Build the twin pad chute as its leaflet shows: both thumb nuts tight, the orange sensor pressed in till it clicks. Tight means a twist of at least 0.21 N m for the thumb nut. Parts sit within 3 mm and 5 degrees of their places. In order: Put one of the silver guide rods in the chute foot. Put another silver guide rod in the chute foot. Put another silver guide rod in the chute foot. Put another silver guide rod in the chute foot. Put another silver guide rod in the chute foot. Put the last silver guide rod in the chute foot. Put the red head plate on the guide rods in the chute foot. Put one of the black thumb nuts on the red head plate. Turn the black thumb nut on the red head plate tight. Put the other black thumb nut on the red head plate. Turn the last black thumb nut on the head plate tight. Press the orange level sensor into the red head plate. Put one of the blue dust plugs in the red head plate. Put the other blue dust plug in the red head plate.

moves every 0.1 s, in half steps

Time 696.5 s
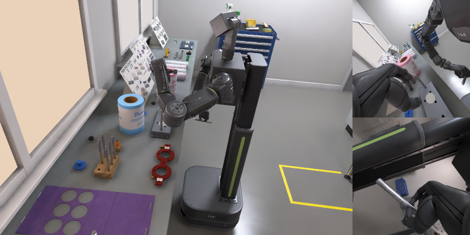C533 R555737608486578439562459433002t515527590i515547593m505538554r491535548l482534544e566671706 L493654579516598514499515401030t513482604i520439605m505439605r492466555l482467550e504645485

R415422477487506509500 L424370541488464510500e467358548
R417422476489506509500 L421372540486464512500e479356555
R420420476491506511500 L421376540486464512500e490356562
R421418475493506512500 L423384536484464513500e504360564
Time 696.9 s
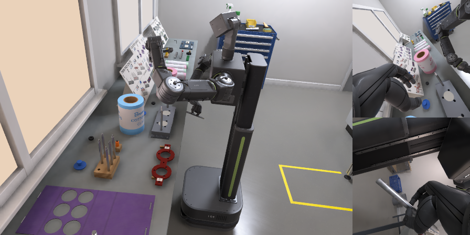C533 R540724604480573435562458434002t515527590i515547593m505538554r491535548l482534544e561669707 L479633586508599508519507402030t513482604i520439605m505439605r492466555l482467550e499621495

R422414477494504513500 L432400531486468512500e513374563
R424414476497504514500 L446416524488476510500e519396557
R426412475500504514500 L461440514491482508500e517426544
R427410474504506517500 L476460507494488506500e514452529
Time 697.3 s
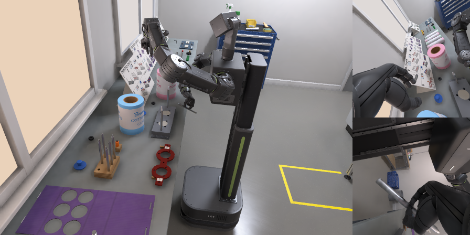C533 R526709600473570434564462433002t515527590i515547593m505538554r491535548l482534544e554666706 L468617591502600501534501406030t513482604i520439605m505439605r492466555l482467550e502602505

R427410474508506519500 L487480502e508474516
R429410475510510522500
R427412476511514524500 L499498498499500503500
R424414479510518527500
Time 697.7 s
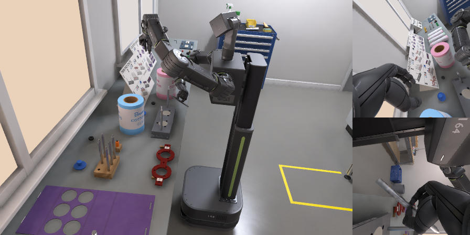C533 R512694597462570440564474428002t515527590i515547593m505538554r491535548l482534544e544660705 L466615591501600500537500407030t513482604i520439605m505439605r492466555l482467550e503598507

R422418480513522530500
R419420482512526533500e447440485
R417422483509530535500e453448483
R415426484505534537500 L503498498
